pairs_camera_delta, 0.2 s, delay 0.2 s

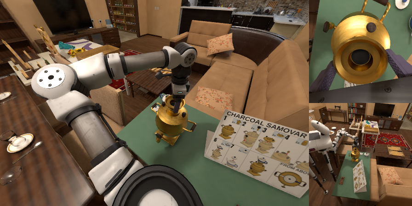R 99 -3 517, -1 71 70, 5 -70 71, 97. Base. Camera 660, 0 -70 -71

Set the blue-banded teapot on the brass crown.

position x=+0 y=-2 z=-1 rotation rx=-0.2 ry=+0.0 rz=+0.0 grip=+13 | base forward=+0 left=+0 turn_left=+0.0
